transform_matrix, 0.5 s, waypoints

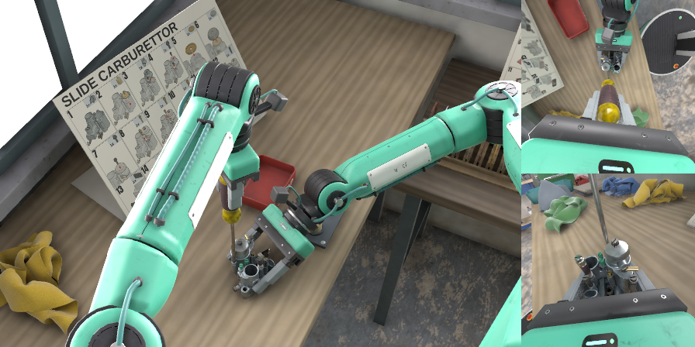R 561 -60 20, 26 85 -46, 96 -29 -1, 75. L 576 -42 256, 1 3 -100, -92 40 0, 31. Base. Camera 139 433 1053, 40 -51 -76, -79 -61 -1
right matrix: 0.145 0.956 0.256 0.561 0.441 -0.294 0.848 -0.060 0.885 -0.010 -0.465 0.020; gripper: 0.075
left matrix: -0.396 -0.918 0.012 0.576 -0.918 0.396 0.031 -0.042 -0.033 0.002 -0.999 0.256; gripper: 0.031
base: 0.000 0.000 0.000

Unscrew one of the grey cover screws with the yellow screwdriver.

right matrix: 0.142 0.956 0.259 0.561 0.443 -0.295 0.846 -0.060 0.885 -0.005 -0.465 0.020; gripper: 0.065
left matrix: 0.616 -0.787 -0.022 0.575 -0.787 -0.617 0.031 -0.042 -0.039 -0.002 -0.999 0.256; gripper: 0.000
